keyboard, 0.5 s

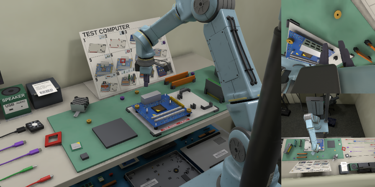R 12 542 1018, 0 100 -1, 19 1 98, 25. Base. Camera 625, -1 50 86, 100 2 0

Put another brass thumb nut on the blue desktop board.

> a35 f29 w30 q40
